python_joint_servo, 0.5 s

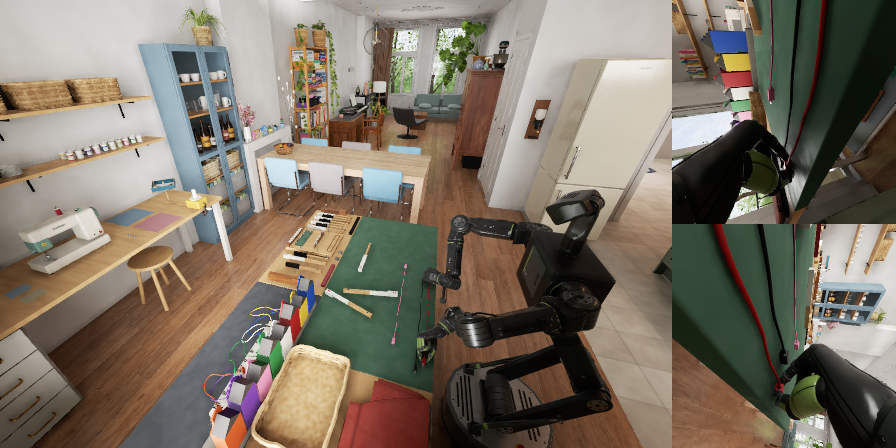R joints 83 21 -134 102 39 -102 91, 436 -270 12, -11 -78 -61, 99 -15 2, 1, tips 15 36 124, 16 58 126, 7 45 65, -10 41 59, -21 41 53. L joints 80 24 -128 105 28 -102 82, 448 247 13, 2 78 -62, -100 3 0, 1, tips 13 -35 124, 16 -58 126, 6 -45 63, -10 -42 57, -22 -41 51. Torso joints 437. Base. Camera 561 1034 1077, 27 -82 -51, -95 -30 -2
right.servo_j([1.454, 0.373, -2.336, 1.785, 0.683, -1.785, 1.591])
right.gripper.move(0.001)
right.move_thumb(0.015, 0.036, 0.124)
right.move_index(0.016, 0.058, 0.126)
right.move_middle(0.007, 0.045, 0.065)
right.move_ring(-0.010, 0.041, 0.059)
right.move_little(-0.021, 0.041, 0.053)
left.servo_j([1.394, 0.427, -2.242, 1.835, 0.489, -1.776, 1.428])
left.gripper.move(0.001)
left.move_thumb(0.013, -0.035, 0.124)
left.move_index(0.016, -0.058, 0.126)
left.move_middle(0.006, -0.045, 0.063)
left.move_ring(-0.010, -0.042, 0.057)
left.move_little(-0.022, -0.041, 0.051)
torso.move(0.437)
base.move(0.000, 0.000, 0.000)

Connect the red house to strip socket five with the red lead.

right.servo_j([1.620, 0.392, -2.296, 1.977, 0.732, -1.842, 1.523])
right.gripper.move(0.000)
right.move_thumb(0.016, 0.048, 0.120)
right.move_index(0.018, 0.043, 0.121)
right.move_middle(0.007, 0.045, 0.063)
right.move_ring(-0.010, 0.043, 0.056)
right.move_little(-0.021, 0.042, 0.052)
left.servo_j([1.545, 0.458, -2.199, 2.029, 0.552, -1.840, 1.356])
left.gripper.move(0.000)
left.move_thumb(0.012, -0.040, 0.122)
left.move_index(0.017, -0.050, 0.123)
left.move_ring(-0.010, -0.043, 0.056)
left.move_little(-0.021, -0.041, 0.052)
